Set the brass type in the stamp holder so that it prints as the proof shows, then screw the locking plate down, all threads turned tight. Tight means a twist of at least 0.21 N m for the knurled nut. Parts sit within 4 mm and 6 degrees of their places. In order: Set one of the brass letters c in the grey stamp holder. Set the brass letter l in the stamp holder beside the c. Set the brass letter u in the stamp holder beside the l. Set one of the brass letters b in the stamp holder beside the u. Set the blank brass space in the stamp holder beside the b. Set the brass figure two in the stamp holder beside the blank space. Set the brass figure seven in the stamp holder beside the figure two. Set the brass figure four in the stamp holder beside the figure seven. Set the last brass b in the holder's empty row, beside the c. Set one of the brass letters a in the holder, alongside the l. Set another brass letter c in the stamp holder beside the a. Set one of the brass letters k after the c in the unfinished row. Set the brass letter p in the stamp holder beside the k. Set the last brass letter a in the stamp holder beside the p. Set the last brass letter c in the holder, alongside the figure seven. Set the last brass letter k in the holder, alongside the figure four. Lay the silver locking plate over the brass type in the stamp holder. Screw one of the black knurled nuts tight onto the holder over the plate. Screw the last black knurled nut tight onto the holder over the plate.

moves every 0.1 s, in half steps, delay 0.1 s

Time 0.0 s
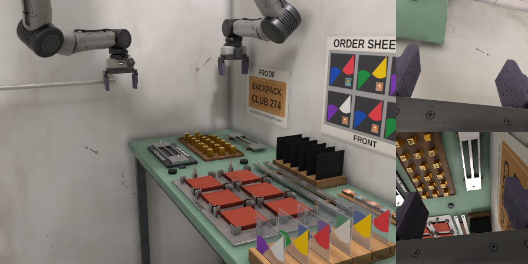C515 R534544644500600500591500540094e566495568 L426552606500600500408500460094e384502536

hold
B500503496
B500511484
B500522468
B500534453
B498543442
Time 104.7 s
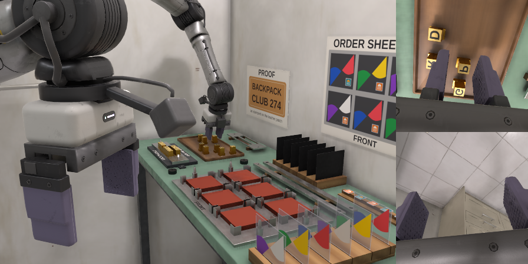C515 R477544333500600500467500406094e400519354 L513598599486594531592501539032e489484614

hold
L498500500
hold
hold
L500516500
L500530500
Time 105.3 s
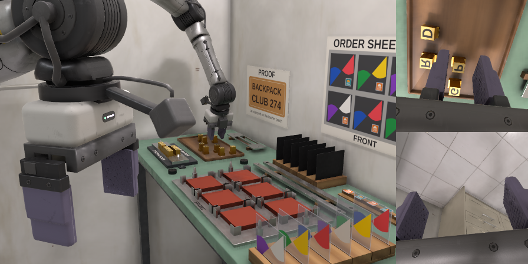C515 R477544333500600500467500406094e400519354 L514598599487594532592500538032e489485614

L498536498
L500530500
L500518500
hold
hold
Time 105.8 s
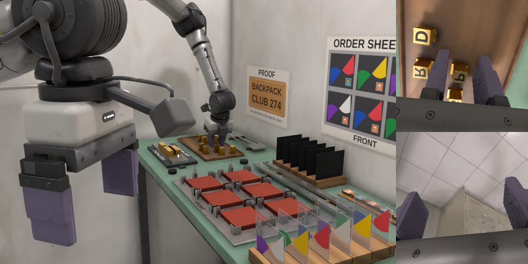C515 R477544333500600500467500406094e400519354 L514605599487594532592500538032e490490611

L500500500500500500468
hold
hold
hold
hold
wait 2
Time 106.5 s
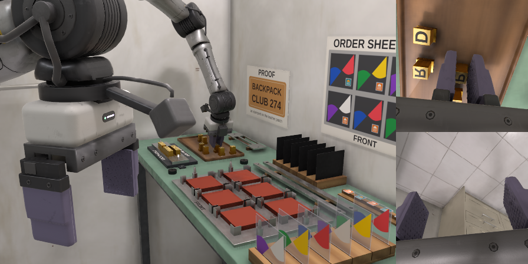C515 R477544333500600500467500406094e400519354 L514605599487594532592500538017e490491611

hold
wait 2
L500476500
L494454500
L470442502500498500500
L434444497
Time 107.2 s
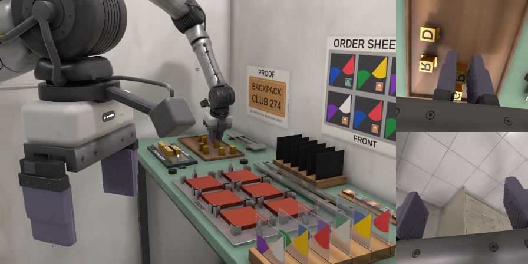C515 R477544333500600500467500406094e400519354 L513599599487594532592500538016e489487613

L404460495
L390476494
L384490494
L384498494500498500500
L392508494
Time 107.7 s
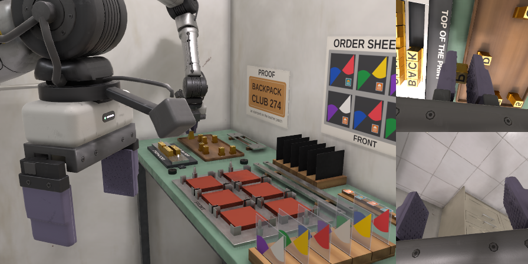C515 R477544333500600500467500406094e400519354 L486591598487594532592499539016e484475619

L408518494
L444530494
L482534493
L502530494
L504522496
